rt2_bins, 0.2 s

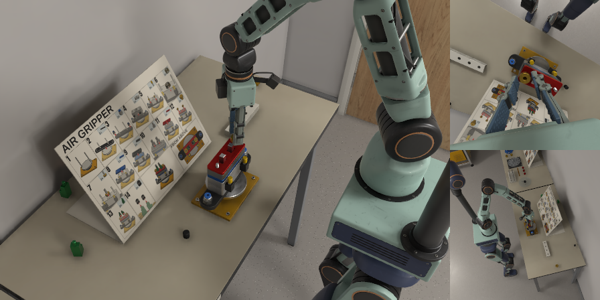R 412 -1 188, 0 1 -100, -67 74 1, 33. Base. Camera -3 801 1054, 34 -61 -72, -87 -50 1

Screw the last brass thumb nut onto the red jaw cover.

0 130 123 139 128 128 134 194 128 128 128
